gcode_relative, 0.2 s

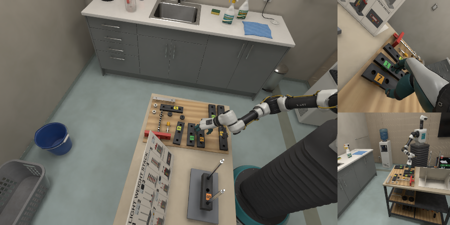R 410 -523 68, -5 -7 -100, 81 -59 0, 54, tips 15 12 125, 24 82 126, 6 82 125, -10 40 66, -22 39 59. Base. Camera 956 -175 1048, -36 -48 -80, -85 51 7

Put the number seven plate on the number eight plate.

G91 G1 X0.3 Y-1.9 Z-6.8
